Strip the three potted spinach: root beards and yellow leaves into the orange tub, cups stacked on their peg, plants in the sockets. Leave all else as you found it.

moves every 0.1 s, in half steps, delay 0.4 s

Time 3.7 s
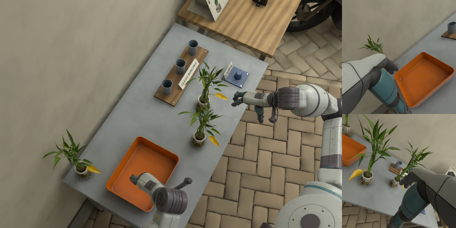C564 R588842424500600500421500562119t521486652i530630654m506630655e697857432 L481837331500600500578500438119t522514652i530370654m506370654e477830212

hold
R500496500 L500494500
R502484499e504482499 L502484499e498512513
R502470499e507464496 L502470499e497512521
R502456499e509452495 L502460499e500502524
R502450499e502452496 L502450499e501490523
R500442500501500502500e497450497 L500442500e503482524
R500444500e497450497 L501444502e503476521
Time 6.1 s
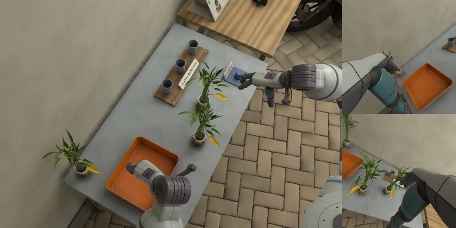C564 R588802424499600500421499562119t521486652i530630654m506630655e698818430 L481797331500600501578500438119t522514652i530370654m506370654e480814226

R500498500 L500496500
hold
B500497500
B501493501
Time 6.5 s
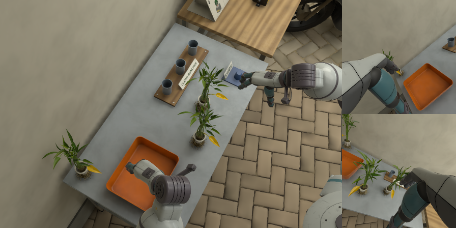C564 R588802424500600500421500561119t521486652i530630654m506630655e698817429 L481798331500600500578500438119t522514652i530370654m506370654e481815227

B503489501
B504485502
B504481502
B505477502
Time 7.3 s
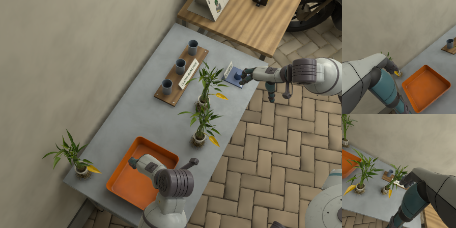C564 R590802430500600500421500561119t521486652i530630654m506630655e700817435 L484798336500600500579500438119t522514652i530370654m506370654e484815232

B508463504
B508462504
B508460504
B509460504
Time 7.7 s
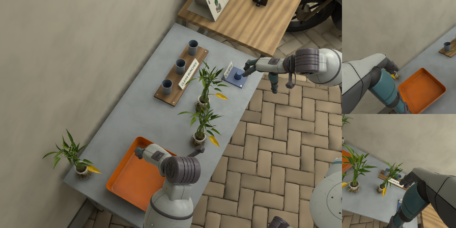C564 R595802442500600500420500560119t521486652i530630654m506630655e704817446 L489798346500600501579500439119t522514652i530370654m506370654e489815242

B509459504
B509460504
B508460504
B508462504
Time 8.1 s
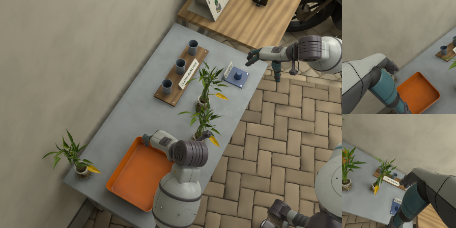C564 R599802456500600500420500559119t521486652i530630654m506630655e709817461 L495798359500600501580500440119t522514652i530370654m506370654e496815254

B508463504
B508466503
B507468503
B506471503
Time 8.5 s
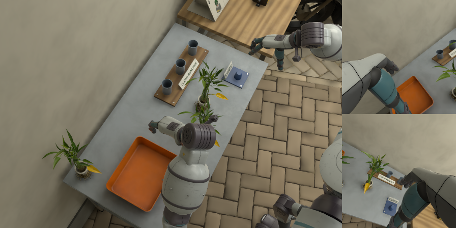C564 R605802470500600500419500559119t521486652i530630654m506630655e714817477 L501798373500600500581500441119t522514652i530370654m506370654e504815268

B505474503
B505478502
B504482502
B503485501
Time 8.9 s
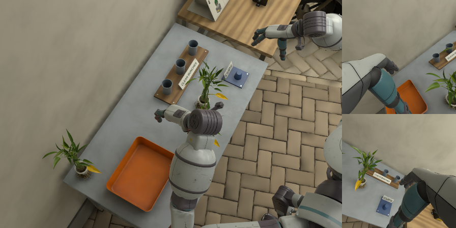C564 R609802483500600499418500558119t521486652i530630654m506630655e718817491 L506798385500600500581500442119t522514652i530370654m506370654e510815280

B502489501
B501494501
hold
hold
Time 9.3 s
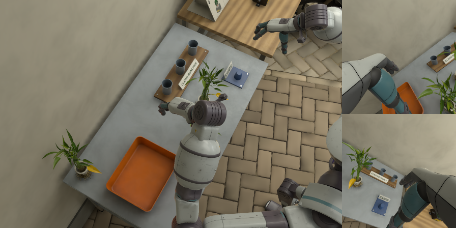C564 R611802491500600499418500557119t521486652i530630654m506630655e721817501 L510797392500600500582500442119t522514652i530370654m506370654e514815288

hold
L500500500
hold
hold
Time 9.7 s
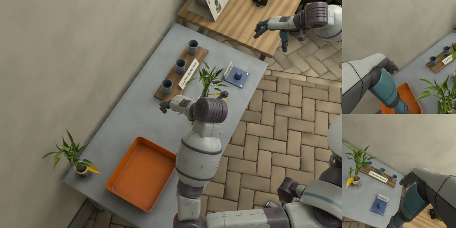C564 R612802493500600499418500557119t521486652i530630654m506630655e721817504 L511797393500600500582500442119t522514652i530370654m506370654e516815290

hold
hold
hold
hold
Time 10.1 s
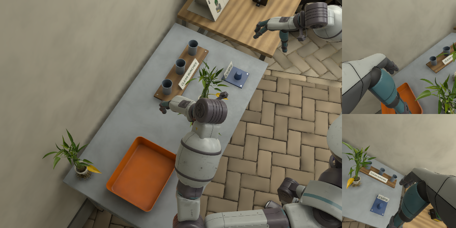C564 R612802492500600500418500557119t521486652i530630654m506630655e721817503 L510798393500600500582500442119t522514652i530370654m506370654e516815290

Li502500500m501500500
Li503500500m502500500
Li503500500m503500500
hold
hold
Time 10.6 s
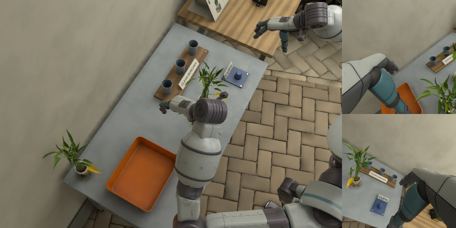C564 R612802492500600500418500557119t521486652i530630654m506630655e721817503 L510798393500600500582500442119t522514652i530370654m506370654e516815290

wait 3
E512500
E532500
E549500
E549500
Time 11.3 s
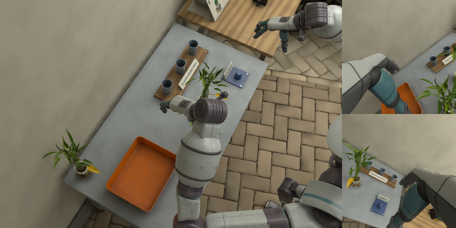C564 R612802492500600500418500557119t521486652i530630654m506630655e721817503 L510798393500600500582500442119t522514652i533371654m509370654e516815290

hold
hold
hold
hold
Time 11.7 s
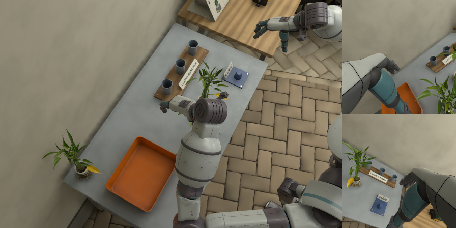C564 R612802492500600500418500557119t521486652i530630654m506630655e721817503 L510798393500600500582500442119t522514652i533371654m509370654e516815290

hold
hold
hold
R495508494495502503500t500503501i500497501m500497500 L485510501504504500500t500497501i500506501m500503500e502498472
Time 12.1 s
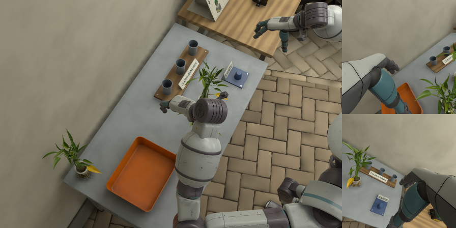C564 R612802492500600500418500557119t521486652i530630654m506630655e721817503 L510797393500600500582500442119t522514652i533371654m509370654e516815290

R489516487488504503500t500506501i500494501m500493500 L469522500510506497500t500494501i500509501m500507500e506500448
R482526477481508507500t500509501i500491501m500491500 L449536496517510494500t500491501i500511500m500510500e512522432
R476530469476510510500t500510500i500490500m500490500 L438548497522514491500t500490501i500510500m500510500
R470536461471512509500t500510500i500490500m500489500 L437566497525516488500t500490500i501510500m500510500
R467532456469514509500t500510500i500490500m500489500 L443576501526516485500t500489500i501510500m500510500
R467528451466516508500t500511500i500490500m500489500 L458586500527516482500t500490500i500511500m500511500
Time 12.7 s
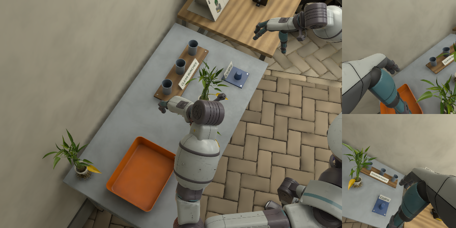C564 R611804491499600496419501558117t521489653i530626655m506627654e722818503 L508799394501600503580501441115t522511653i533377655m509373654e516815285

R468522449466516508500t500511500i500490500m500489500 L475590499526514481500t500490500i500511500m500511500e535582452
R469516446465516506500t500511500i500490500m500489500 L493594499523512478500t500489500i500511500m500511500e535582458
R468514442464518504500t500511500i500489500m500489500 L509596500522512476500t500490500i500511500m500511500
R468514438466518503500t500510500i500489500m500489500 L523598502521512474500t500491500i500506500m500511500
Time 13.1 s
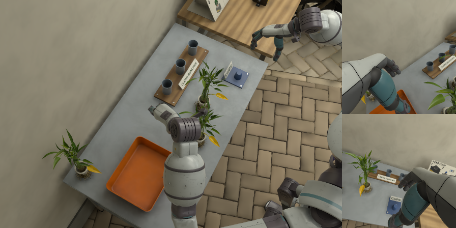C564 R605810483491597477424508564090t522502653i530613655m506613654e721822503 L497811394510598518574505433088t522497653i534390655m509386654e520826273

R467510436468520502500t500509500i500489500m500489500 L534598501521510474500t500491500i500505500m500510500
R469510431467520500500t500509500i500489500m500489500 L543598501518510473500t500491500i500504500m500505500
R468508429467520500500t500509500i500494500m500495500 L550594502517510472500t500497500m500503500
R468510424468520498500t500503500i500498500m500499500 L551590504518508469500t500497500
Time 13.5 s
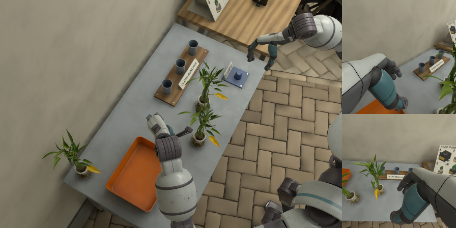C564 R598814471483588456431522569063t521516653i530599655m506599655e716828503 L495829395526591532568506427062t522484653i534404655m509400655e527841264

R467512423470522497500t501509498i500491498m500496499 L549586505518508469500t500494499i500504499m500504499
R465516419470524497500t500499500i500498500m500498500 L544582503518508469500t500499500i500501500m500501500
R467516418471524496500t500502500m500498500 L539576503518510469500t499500500
R471518423476522496500t500511498i500494498m500497499 L530566503517508472500
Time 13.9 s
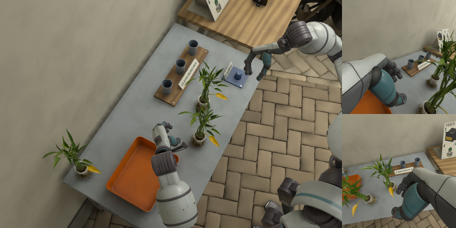C564 R591815456475575439441538571039t521527653i530586655m506586655e707834503 L504848395545579541563504422045t522475654i534410655m509409654e536855257

R475516434480518496500t499500500i500501500m500499500 L521554503515508477500i500499500
R482514453485514496500t500498500m500501500 L512538503510506484500
R488510470490510498500t500495501 L508524503506504490500
R496506487t500498501 L505510502502502495500
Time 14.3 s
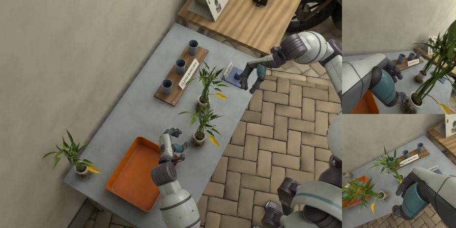C564 R583818439466562429454554570033t522530653i530583655m506585654e695840501 L514864396563562547559501419041t522473653i534412655m509412654e545868254

R500502496
L500500500500500500500
hold
hold
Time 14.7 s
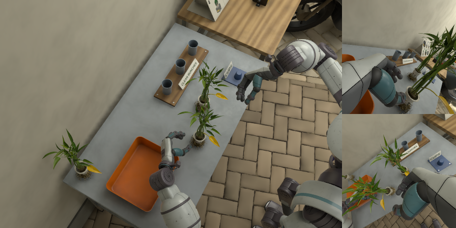C564 R579820428459555427463563568031t521532653i530584655m506584654e687843500 L517872397573549548555500417041t521473653i534411655m509411654e551876256

L512500507
L530500516
L547500528
L554500534
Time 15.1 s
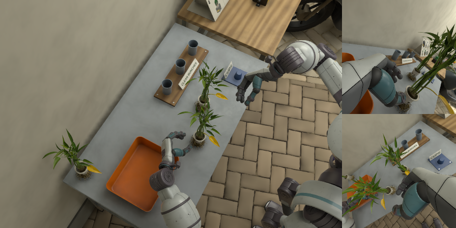C564 R579821428459555427463563568033t521531653i530584655m506585654e686844500 L518872397573548548555500416042t521473653i534411655m509411654e551877256

L554500534e503506507
L548500530t500498500i500502500m500502500e501504506
L535500523t500494500i500505500m500505500
L526500516
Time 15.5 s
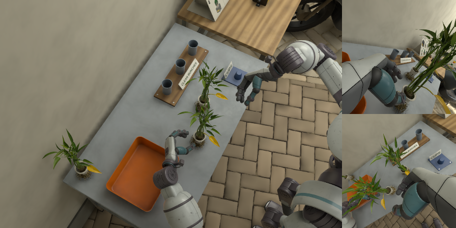C564 R579821428459555427463563568033t521532653i530584655m506585654e686844500 L523873400573548548555500416042t521473653i534411655m509411654e552878256

L513500509t500495500i500505500m500505500
Lt500496500i500505500m500505500
L500500500t500496500i500505500m500505500
L500500500t500501500i500505500m500505500
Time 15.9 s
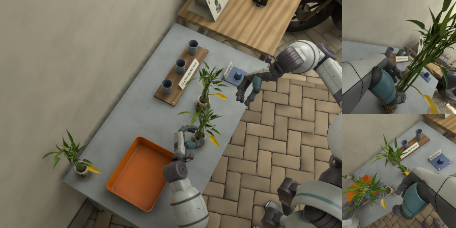C564 R579821428459555427463563568033t521532653i530584655m506585654e686844500 L533873406573548548555500416037t521471653i534413655m509413654e552879258

Li499500500m500505500
Li500499500m500505500
Lt501492498i499504499m500502499
Lt502479494i499511497m500506496
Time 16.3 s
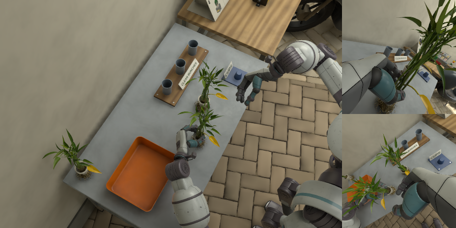C564 R579821428459555427463563568033t521532653i530584655m506585654e686844500 L535873408573548548555500416026t521466654i534419655m509420654e552879259

Lt503468490i498516495m499512494
Lt504468489i498516495m499514493
L500496500
R498500496 L500486500i498517495m499515494
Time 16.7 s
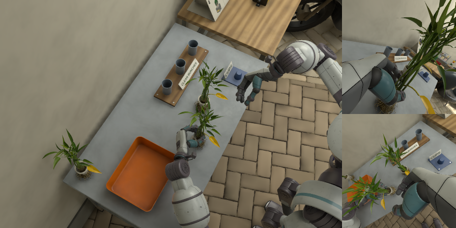C564 R579821428459555427463563568033t521532653i530584655m506585654e686844500 L535873408573548548555500416025t521467653i534420655m509423655e552879259

R494502492497504499500 L498472496t504471490
R478504477491510500500 L495462485502498499500m499515493
R461506461484516503500 L491456469503498496500
R448510447479522503500 L485454441505494493500
